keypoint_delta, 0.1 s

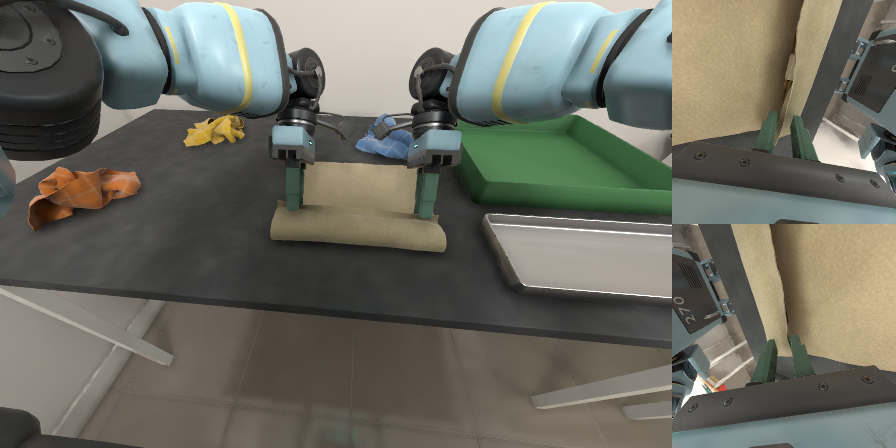R 152 264 290, -6 81 -58, 7 59 81, 20. L -75 268 313, -5 81 -58, -8 -58 -81, 20. Base. Head 6 46. Camera 311, 0 72 70, 100 0 0

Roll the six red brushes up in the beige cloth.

R501498501500502502500502502 L500497501500502502500502502 B500500500
